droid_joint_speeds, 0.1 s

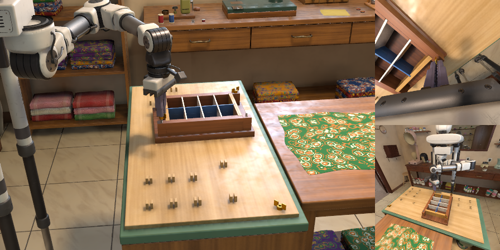R joints -70 95 86 135 84 89 -32, 580 17 111, 0 0 -100, -53 -85 0, 3. Torso joints 601. Base. Camera 572 -1279 743, 6 88 -46, 100 -8 -2

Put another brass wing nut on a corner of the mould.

[0.02, -0.01, 0.04, 0.01, 0.04, -0.02, -0.03, 1.00, 0.000, 0.000, 0.000, 0.00]
